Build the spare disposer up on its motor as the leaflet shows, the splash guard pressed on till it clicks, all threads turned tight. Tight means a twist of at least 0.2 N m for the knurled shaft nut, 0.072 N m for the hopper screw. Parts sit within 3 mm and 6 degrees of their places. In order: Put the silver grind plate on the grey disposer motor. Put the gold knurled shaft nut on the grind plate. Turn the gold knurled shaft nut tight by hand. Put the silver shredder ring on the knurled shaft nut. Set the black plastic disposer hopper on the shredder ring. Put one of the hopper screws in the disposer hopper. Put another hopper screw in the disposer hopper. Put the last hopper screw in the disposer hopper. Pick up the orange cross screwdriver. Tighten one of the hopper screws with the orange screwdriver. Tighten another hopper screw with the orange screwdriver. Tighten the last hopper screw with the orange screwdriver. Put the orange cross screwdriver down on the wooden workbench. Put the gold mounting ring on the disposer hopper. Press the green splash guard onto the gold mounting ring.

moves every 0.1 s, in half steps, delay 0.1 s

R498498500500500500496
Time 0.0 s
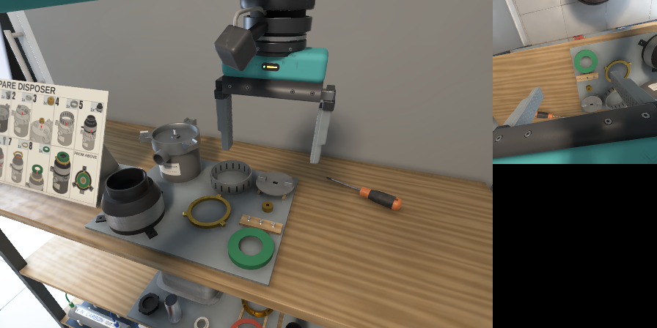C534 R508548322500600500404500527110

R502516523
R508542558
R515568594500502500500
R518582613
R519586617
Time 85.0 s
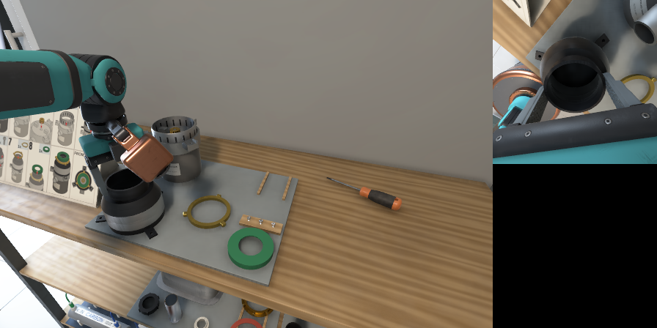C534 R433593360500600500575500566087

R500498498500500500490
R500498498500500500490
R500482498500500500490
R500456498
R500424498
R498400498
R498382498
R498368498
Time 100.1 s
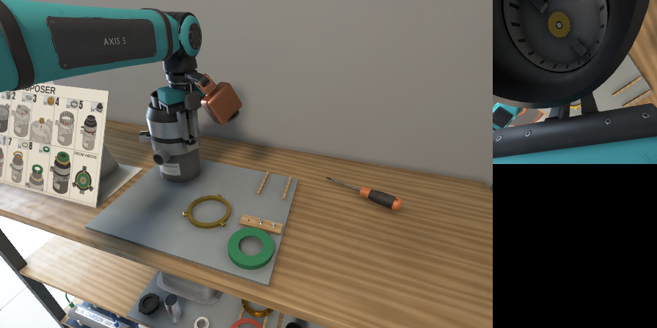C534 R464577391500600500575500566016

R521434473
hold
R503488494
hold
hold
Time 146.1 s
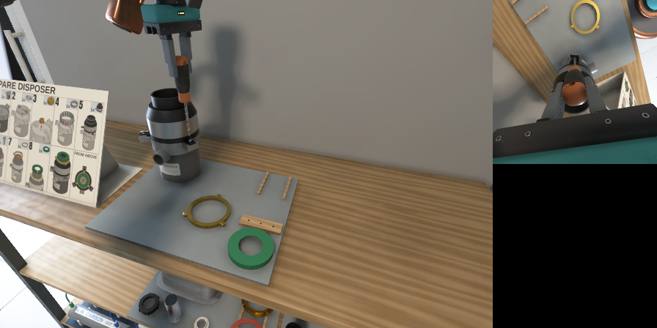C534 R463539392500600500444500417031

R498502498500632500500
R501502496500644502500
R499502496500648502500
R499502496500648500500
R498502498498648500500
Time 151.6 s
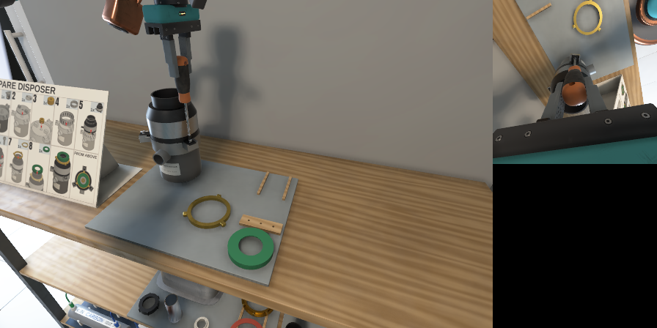C534 R463539392500600500447500415031

hold
hold
R498502498498548500500
R498502498498594500500
R498502498498632500500
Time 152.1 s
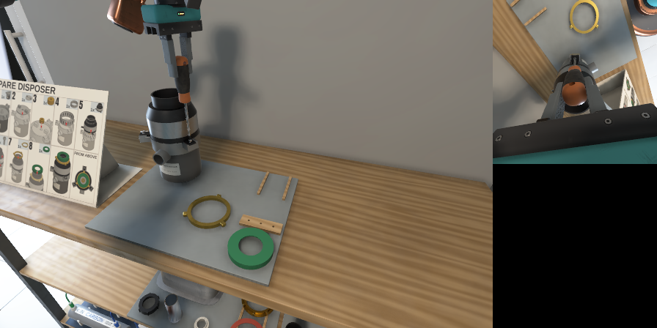C534 R463539392500600500436500423031

R499502496500644500500
R499502496500646500500
R499502496500648500500
R498502498498648502500
R498502498498648502500
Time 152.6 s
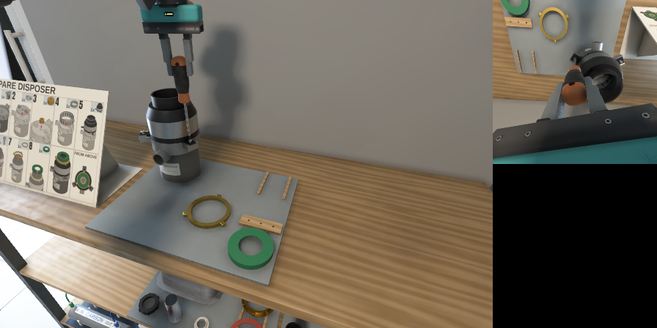C534 R463540391500600501401500513031

R498502498498648502500
R498502498498648500500
R496502497498648500500
R496502497498648502500
R498502498498648502500
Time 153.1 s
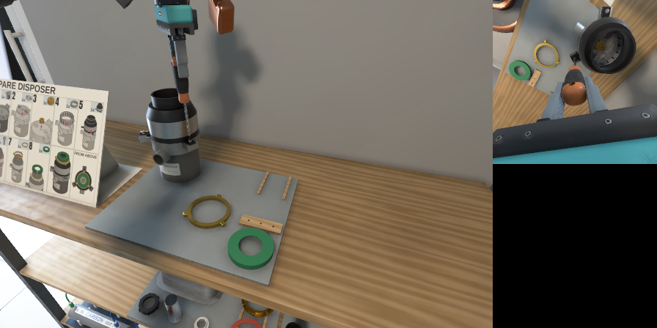C534 R463540391500600500461500592031

R498502498500648502500
R498502498498648502500
R498502498498648502500
R498502498498648502500
R498500498500648502500
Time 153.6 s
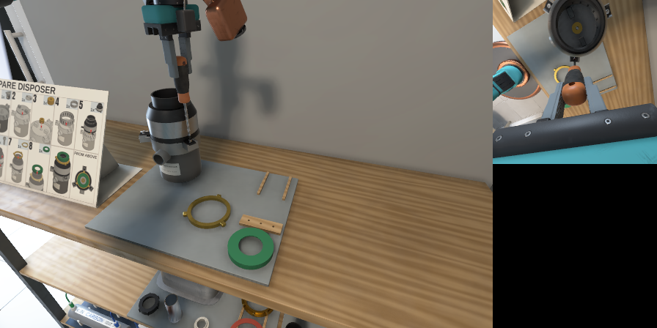C534 R463540391500600501560499580031

R498500498500648502500
R498500498500638502500
R498494500
R498488500498530502500
R498486498498458502500
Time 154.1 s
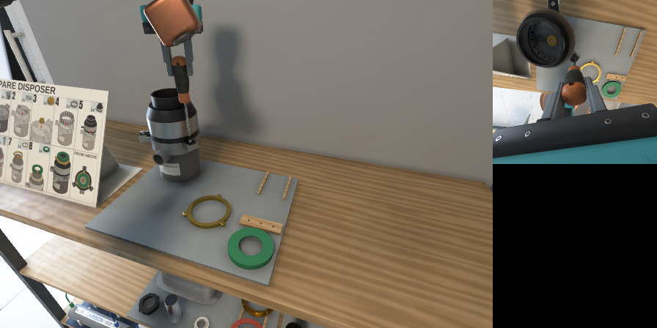C534 R463540391500600500600500503031

R498488498500406502500
R498494498502372500500
R500496498502360500500
R498498498502358498500
R498496498500358498500
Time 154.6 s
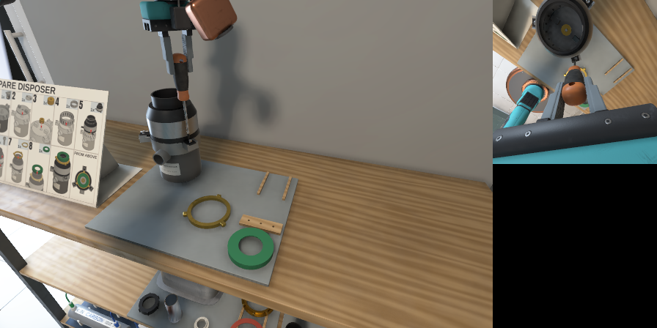C534 R463538391499600500574501567031

R498496498502358498500
R498496498500356500500
R500498498502356500500
R500498498500356500500
R500498498502356500500
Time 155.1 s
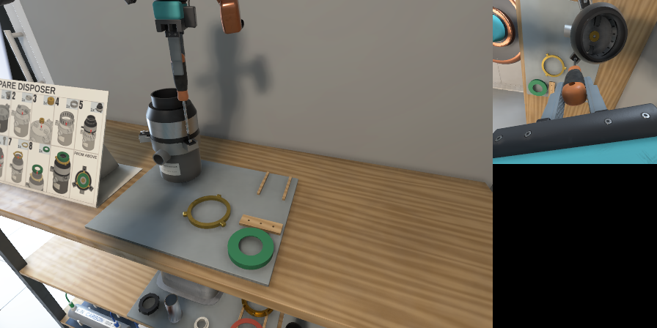C534 R463538392500600500482500598031

R498496498500358500500
R498496498500358500500
R498496498500358500500
R498498498500356502500
R500498498500356502500
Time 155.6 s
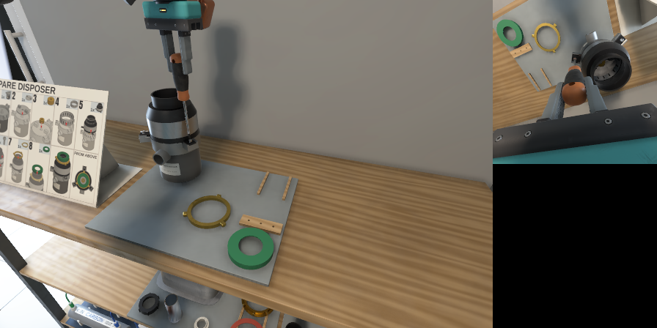C534 R463538392501600500407501537031

R500498498500356502500
R500498498502358500500
R498496498502358500500
R499496496500358500500
R498496498500356500500
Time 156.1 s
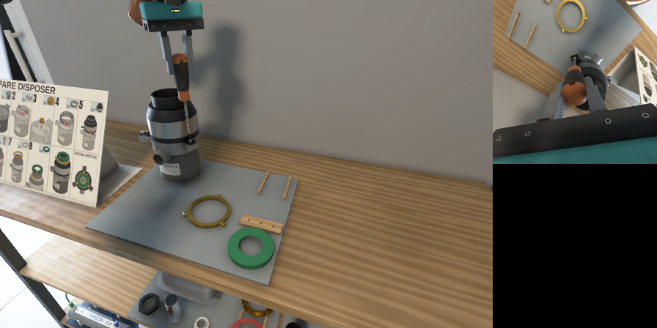C534 R463538392500600501420501440031

R500498498498356500500
R500498498498356502500
R500498498498364500500
R498502498500402500500
R498506498500446500500
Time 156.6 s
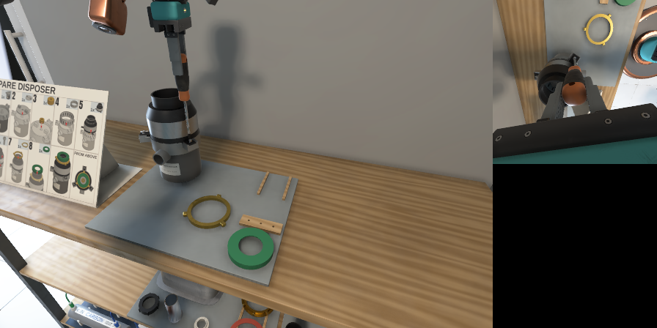C534 R463538392500600500507500400031

R498508498
R498508498500504500500
R498504498500544500500
R498502498500590500500
R498500498500626502500
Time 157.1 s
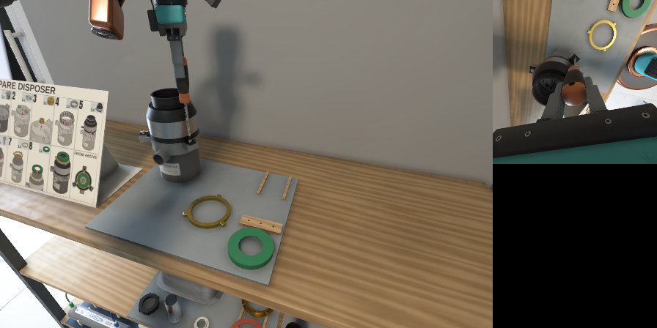C534 R463540391500600500511500401031

R500500498500634502500
R500500498500600502500
hold
hold
hold
